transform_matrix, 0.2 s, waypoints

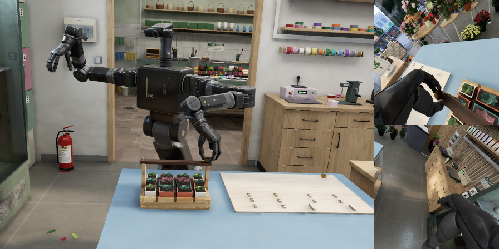R 325 -438 446, 0 0 -100, 100 0 0, 96, tips 15 -12 123, 21 106 124, 4 106 125, -13 107 122, -28 104 102. L 434 485 181, 0 0 -100, -4 -100 0, 24, tips 15 -25 124, 24 -64 126, 6 -64 126, -10 -41 66, -21 -39 59. Base. Camera 1631 989 657, -86 -44 -26, -46 88 5
right matrix: 0.002 1.000 0.003 0.325 1.000 -0.002 -0.001 -0.438 -0.001 0.003 -1.000 0.446; gripper: 0.096; thumb: 0.015 -0.012 0.123; index: 0.021 0.106 0.124; middle: 0.004 0.106 0.125; ring: -0.013 0.107 0.122; little: -0.028 0.104 0.102
left matrix: 0.999 -0.042 -0.004 0.434 -0.042 -0.999 0.002 0.485 -0.004 -0.002 -1.000 0.181; gripper: 0.024; thumb: 0.015 -0.025 0.124; index: 0.024 -0.064 0.126; middle: 0.006 -0.064 0.126; ring: -0.010 -0.041 0.066; little: -0.021 -0.039 0.059
base: 0.000 0.000 0.000

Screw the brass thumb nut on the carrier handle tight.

right matrix: 0.002 1.000 0.003 0.326 1.000 -0.002 0.000 -0.438 0.000 0.003 -1.000 0.446
left matrix: 0.984 -0.176 -0.002 0.435 -0.176 -0.984 -0.001 0.485 -0.001 0.001 -1.000 0.181; gripper: 0.016; thumb: 0.016 -0.034 0.123; index: 0.023 -0.063 0.125; middle: 0.006 -0.061 0.124; ring: -0.010 -0.041 0.064; little: -0.021 -0.039 0.058
